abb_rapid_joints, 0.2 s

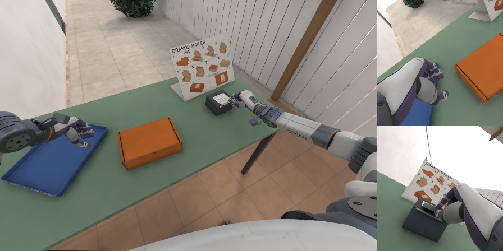R joints 37 62 -61 77 39 22 36, 660 -370 884, 65 37 -66, 65 18 74, 0, tips 15 42 123, 16 54 124, 6 44 67, -10 41 60, -21 40 54. L joints 60 72 -68 120 60 -56 57, 515 264 953, -3 -25 -97, -100 0 3, 31, tips 15 -23 124, 21 -70 125, 4 -70 125, -13 -71 121, -27 -73 109. Torso joints 703. Base. Head -13 50. Camera 125 -18 1410, 62 -15 -77, -23 -97 0
T_ROB_R: MoveAbsJ [36.9,62.0,-60.9,76.6,39.0,22.2,36.5], vmax, fine, tool0;
T_ROB_R: g_MoveTo 0.0;
T_ROB_R: Set_thumb [15.4,41.8,123.4];
T_ROB_R: Set_index [16.4,54.0,124.4];
T_ROB_R: Set_middle [6.4,44.0,67.0];
T_ROB_R: Set_ring [-10.1,40.9,59.9];
T_ROB_R: Set_little [-21.2,39.8,54.1];
T_ROB_L: MoveAbsJ [60.5,72.2,-67.6,119.8,60.1,-56.4,57.0], vmax, fine, tool0;
T_ROB_L: g_MoveTo 31.4;
T_ROB_L: Set_thumb [14.7,-23.4,124.3];
T_ROB_L: Set_index [20.9,-69.6,125.2];
T_ROB_L: Set_middle [3.9,-70.0,125.3];
T_ROB_L: Set_ring [-12.6,-70.6,121.4];
T_ROB_L: Set_little [-27.2,-72.9,109.2];
Set_torso [702.7];
Set_base [0.0,0.0,0.0];
Set_head [-13.3,50.2];

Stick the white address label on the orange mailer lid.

T_ROB_R: MoveAbsJ [40.1,63.9,-61.5,79.4,38.3,19.1,39.0], vmax, fine, tool0;
T_ROB_R: Set_thumb [16.0,44.1,122.7];
T_ROB_R: Set_index [16.9,50.6,123.4];
T_ROB_R: Set_middle [6.4,43.8,66.5];
T_ROB_R: Set_ring [-10.4,41.3,59.7];
T_ROB_R: Set_little [-20.8,39.9,53.8];
T_ROB_L: MoveAbsJ [60.5,72.1,-67.7,119.6,60.1,-56.4,57.0], vmax, fine, tool0;
T_ROB_L: g_MoveTo 31.7;
T_ROB_L: Set_thumb [14.8,-23.2,124.3];
T_ROB_L: Set_index [21.1,-70.0,125.5];
T_ROB_L: Set_middle [3.8,-70.2,125.3];
T_ROB_L: Set_ring [-12.6,-70.9,121.4];
T_ROB_L: Set_little [-27.3,-73.0,109.2];
Set_base [0.1,-0.2,0.0];
